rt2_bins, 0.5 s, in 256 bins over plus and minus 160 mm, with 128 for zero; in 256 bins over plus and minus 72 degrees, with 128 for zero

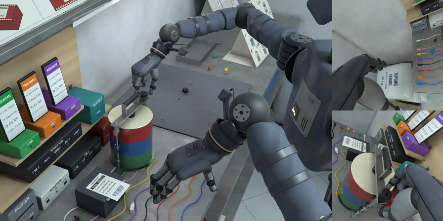R 533 -347 228, 7 11 -99, 84 53 11, 22, tips 15 21 124, 15 72 125, 6 43 73, -10 41 64, -22 40 57. L 475 270 375, 0 0 -100, -100 0 0, 96, tips 15 12 123, 21 -106 124, 4 -106 125, -13 -107 122, -28 -104 102. Base. Camera 575 861 973, -8 -82 -56, -100 9 2

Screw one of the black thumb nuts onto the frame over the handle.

0 128 128 128 119 122 213 204 128 130 128 128 128 128 128 128 128 128 128 128 129 128 129 128 128 128 128 128 128 0 128 128 128 128 128 128 128 128 128 128 128 128 128 128 128 128 128 128
